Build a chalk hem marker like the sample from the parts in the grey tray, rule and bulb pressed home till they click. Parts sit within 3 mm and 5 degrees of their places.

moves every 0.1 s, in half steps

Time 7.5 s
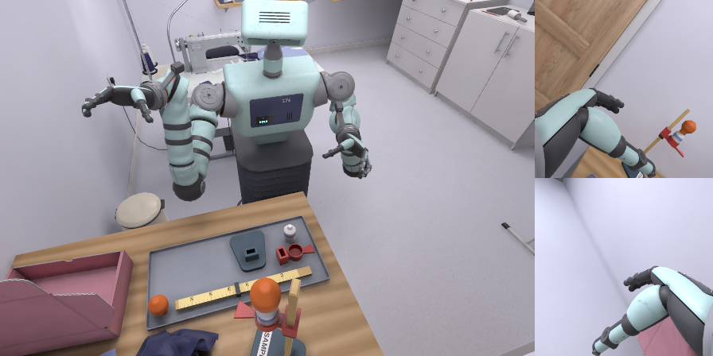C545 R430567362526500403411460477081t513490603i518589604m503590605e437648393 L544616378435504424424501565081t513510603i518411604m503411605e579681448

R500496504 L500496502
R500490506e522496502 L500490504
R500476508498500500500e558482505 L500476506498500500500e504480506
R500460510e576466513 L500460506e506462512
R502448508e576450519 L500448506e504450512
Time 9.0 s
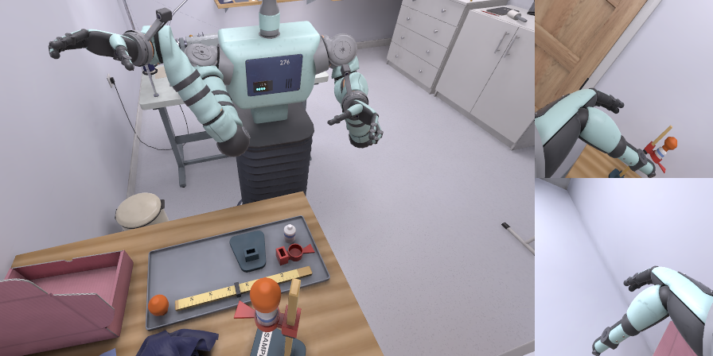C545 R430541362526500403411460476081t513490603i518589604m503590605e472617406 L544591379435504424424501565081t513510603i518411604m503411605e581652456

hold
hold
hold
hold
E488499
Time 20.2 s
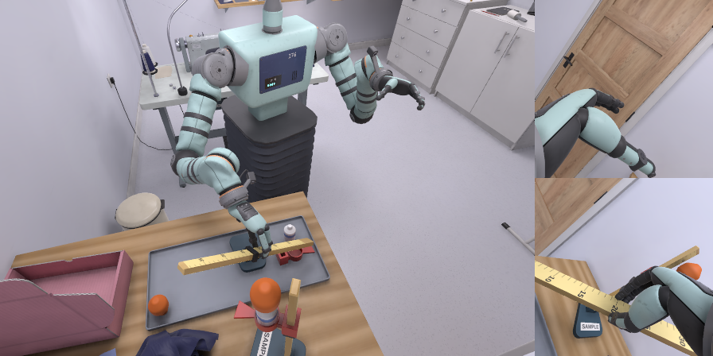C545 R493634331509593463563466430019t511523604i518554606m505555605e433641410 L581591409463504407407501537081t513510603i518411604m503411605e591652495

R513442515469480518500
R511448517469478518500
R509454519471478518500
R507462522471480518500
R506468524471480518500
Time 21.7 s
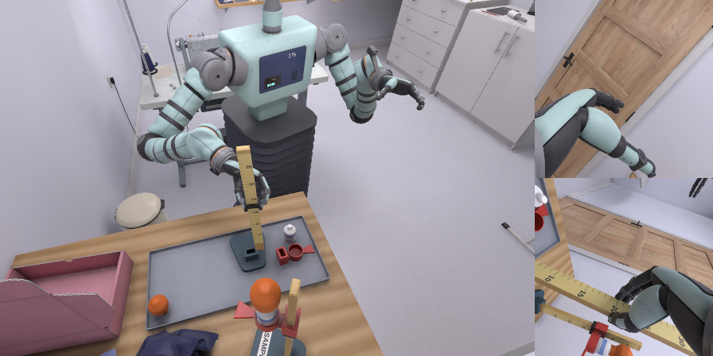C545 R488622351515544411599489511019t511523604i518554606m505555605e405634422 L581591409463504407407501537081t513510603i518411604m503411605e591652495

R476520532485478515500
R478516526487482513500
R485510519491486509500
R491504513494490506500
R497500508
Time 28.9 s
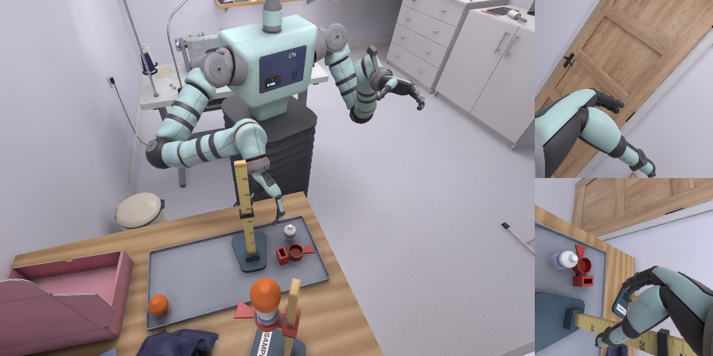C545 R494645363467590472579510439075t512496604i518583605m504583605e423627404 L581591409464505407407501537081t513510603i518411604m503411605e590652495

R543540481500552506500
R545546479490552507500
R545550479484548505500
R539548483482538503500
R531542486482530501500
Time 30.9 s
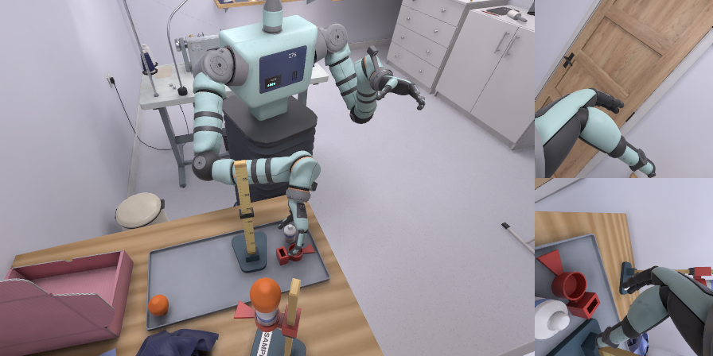C545 R509665355450585482534500406074t512496604i518583605m504583605e451637402 L581591409463504407407501537081t513510603i518411604m503411605e591652495

R496528498
R494536498t500505500i500496500m500495500
R492540499t500505500i500495500m500495500
R490540499t500505500m500495500
R490534499t500505500i500495500m500495500
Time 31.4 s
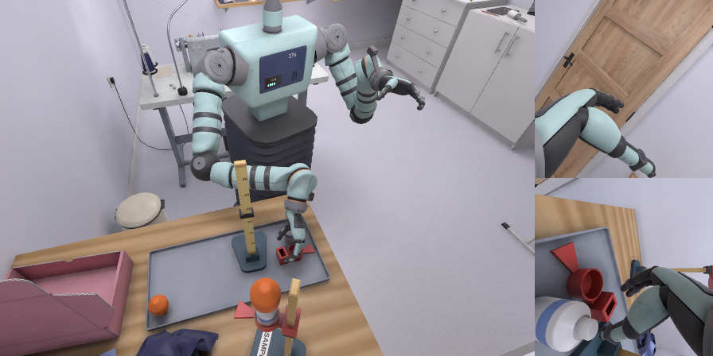C545 R507675354450585483534501406058t512504604i518575605m504575605e449638404 L581591409463504407407501537081t513510603i518411604m503411605e591652495

R492526499t500505500i500495500m500495500
R494518500t500505500i500495500m500495500e496496498
R496510500t500505500i500495500m500495500
Rt500504500i500495500m500495500
Rt500504500i500495500m500495500
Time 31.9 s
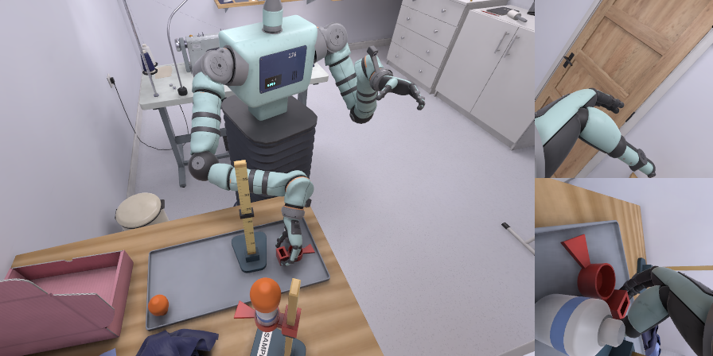C545 R506680353450585482534500406044t512511604i517568605m504568605e448638404 L581591409463504407407501537081t513510603i518411604m503411605e590652495

Rt500504500i500495500m500495500
Rt500504500i500495500m500495500
Rt500504500i500495500m500495500
Rt500504500i500495500m500495500
Rt500499500i500495500m500495500
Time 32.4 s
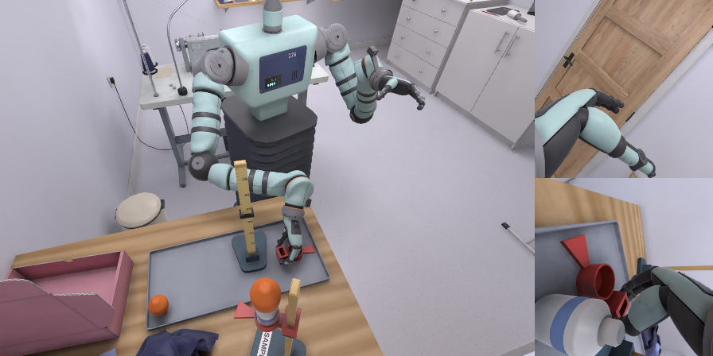C545 R506680353450585482534500406034t512515605i517561606m504561606e448638404 L581591409463504407407501537081t513510603i518411604m503411605e591652495

Rt500504499i500497499m500499499
Rt501513498i500493499m500497499
Rt502522495i500490497m500496498
Rt502522495i500488497m500494498
R498492502t502521495i500486497m500492498
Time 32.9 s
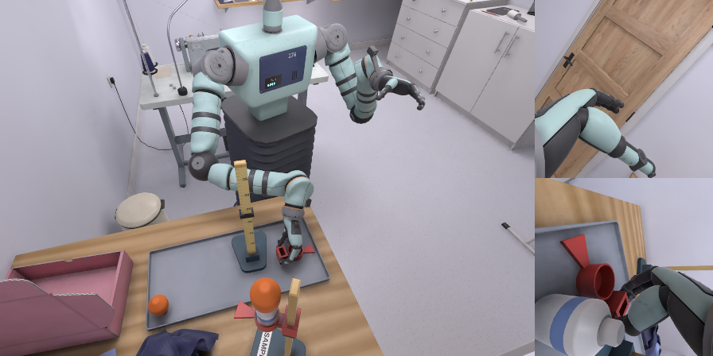C545 R506680353450585482534500406031t513517604i518560605m504560605e448638404 L581591409463504407407501537081t513510603i518411604m503411605e591652495

R500484502i499486496
R500470500498498500500
R502454498498496500500
R501434492500492500500
R503418488500488500500e493468478
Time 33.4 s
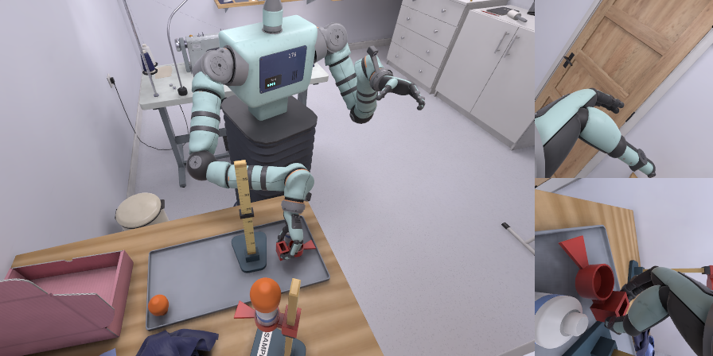C545 R506671352451585480537500407031t513516604i517559605m504559605e447636402 L581591409463504407407501537081t513510603i518411604m503411605e591652495

R505402486498482500500e490456473
R505392482498478500500
R503386480498476500500
R503384480498472500500
R501382482498470502500
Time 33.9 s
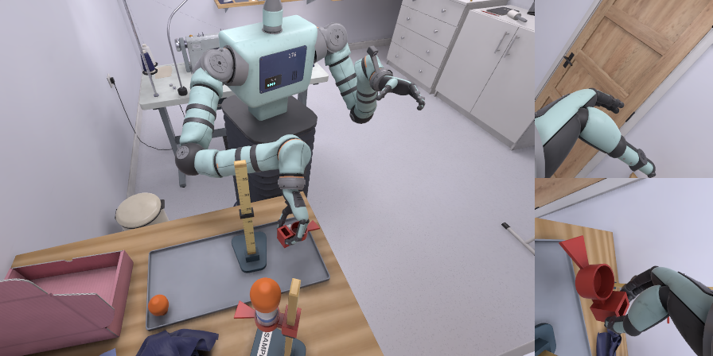C545 R508642346457584469556498417031t513516604i517559605m504559605e443623395 L581591409463504407407501537081t513510603i518411604m503411605e591652495

R499382484498470502500
R495382488500468500500
R493382492500466500500
R488382497498464502500t501522495
R482382503498460502500
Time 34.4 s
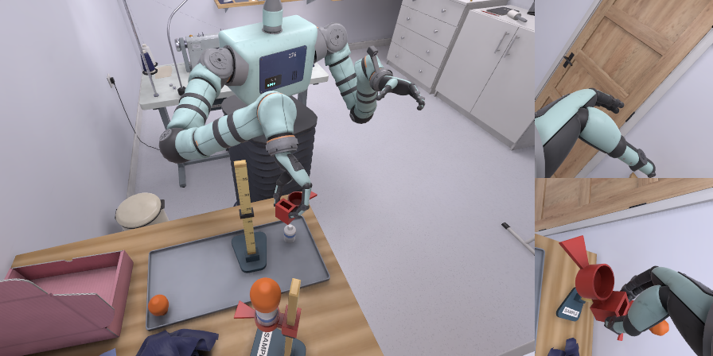C545 R506610342468583456579499439031t513516604i517559605m504559605e438606391 L581591409463504407407501537081t513510603i518411604m503411605e590652495

R477386510498456502500
R469392516498454502500
R460404525500450502500
R452418529502448502500
R444438532504448500500e459486515
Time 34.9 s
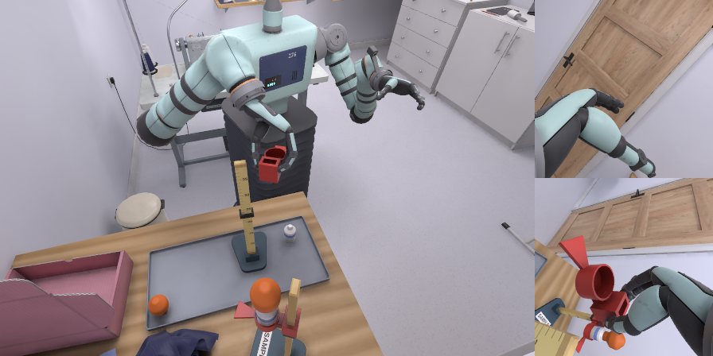C545 R498583347489583445598500481031t513516605i517559605m504559605e428594392 L581591409463504407407501537081t513510603i518411604m503411605e591652495

R440460534504450500500e459498517
R446480530504458502500e463502516
R455494523504466502500e471504514
R467502514504476502500e483508509
R478506507502484502500
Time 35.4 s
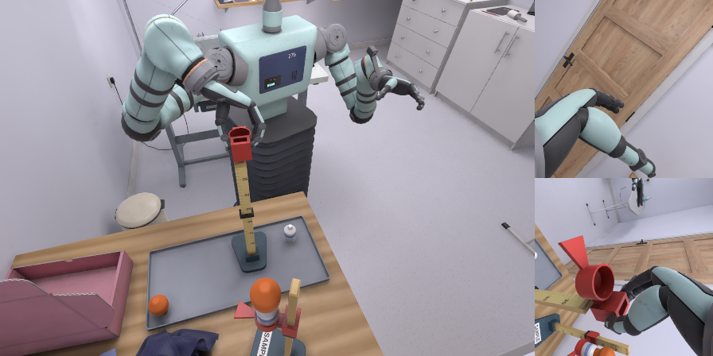C545 R485578353510584447598499518031t512516605i517559605m504560605e419594396 L581591409463505407407501537081t513510603i518411604m503411605e591652495

R490504505
hold
R500496504502500500500
hold
hold
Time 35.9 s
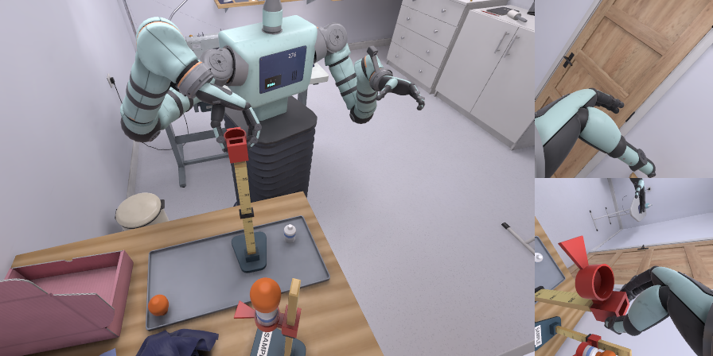C545 R484579353512585448598499521031t512516605i517559605m504560605e418595397 L581591409463505407407501537081t513510603i518411604m503411605e591652495

hold
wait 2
R502498506
Rt500522494i500487497
hold
hold
